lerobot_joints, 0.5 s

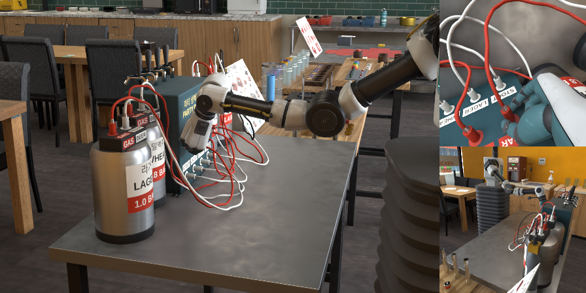R joints 48 15 53 -1 -73 -114, 642 -473 148, 45 -75 -48, 9 58 -81, 7, tips 16 32 124, 16 62 125, 7 46 62, -11 43 56, -22 42 51. Torso joints 360. Base. Camera 387 1082 630, 10 -95 -30, -99 -11 0
{"j1.pos": 47.9, "j2.pos": 14.9, "j3.pos": 52.6, "j4.pos": -0.9, "j5.pos": -72.8, "j6.pos": -114.2, "grip.pos": 7, "thumb_x.pos": 16.0, "thumb_y.pos": 32.3, "thumb_z.pos": 124.0, "index_x.pos": 15.6, "index_y.pos": 62.3, "index_z.pos": 124.8, "middle_x.pos": 6.8, "middle_y.pos": 45.7, "middle_z.pos": 62.2, "ring_x.pos": -10.6, "ring_y.pos": 43.4, "ring_z.pos": 55.8, "little_x.pos": -22.2, "little_y.pos": 42.0, "little_z.pos": 51.0, "t1.pos": 359.9, "forward.pos": 0.0, "left.pos": 0.0, "turn_left.pos": 0.0}

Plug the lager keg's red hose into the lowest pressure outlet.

{"j1.pos": 36.2, "j2.pos": 18.1, "j3.pos": 70.8, "j4.pos": 6.1, "j5.pos": -74.0, "j6.pos": -117.8, "grip.pos": 6, "thumb_x.pos": 15.7, "thumb_y.pos": 32.4, "thumb_z.pos": 123.9, "index_x.pos": 15.7, "index_y.pos": 61.8, "index_z.pos": 124.7, "middle_x.pos": 6.7, "middle_y.pos": 45.7, "middle_z.pos": 62.1, "ring_x.pos": -10.8, "ring_y.pos": 43.7, "ring_z.pos": 55.4, "little_x.pos": -21.6, "little_y.pos": 41.5, "little_z.pos": 51.5, "t1.pos": 359.9, "forward.pos": 0.0, "left.pos": 0.0, "turn_left.pos": 0.0}
